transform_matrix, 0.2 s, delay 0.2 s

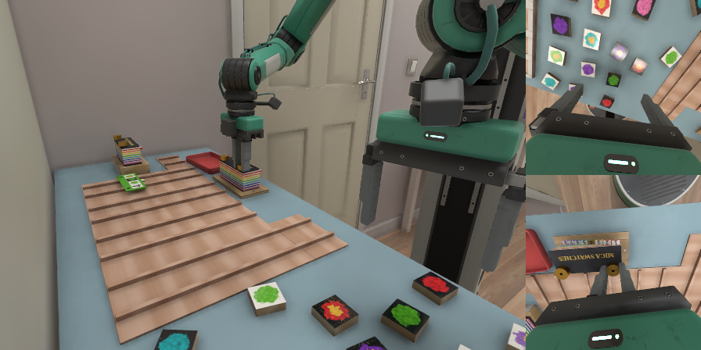R 345 -391 71, 1 0 -100, 10 99 0, 22. L 496 66 138, 0 0 -100, 0 -100 0, 110. Base. Camera 816 143 304, -67 -66 -34, -70 71 0
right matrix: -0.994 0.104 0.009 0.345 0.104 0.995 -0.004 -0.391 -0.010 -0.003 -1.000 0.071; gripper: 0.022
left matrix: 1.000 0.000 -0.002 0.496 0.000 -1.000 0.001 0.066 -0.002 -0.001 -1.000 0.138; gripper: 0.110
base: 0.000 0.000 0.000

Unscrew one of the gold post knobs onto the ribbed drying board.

right matrix: -0.674 -0.739 0.000 0.345 -0.739 0.674 -0.005 -0.393 0.003 -0.004 -1.000 0.071; gripper: 0.000
left matrix: 1.000 0.000 -0.001 0.496 0.000 -1.000 0.001 0.066 -0.001 -0.001 -1.000 0.138
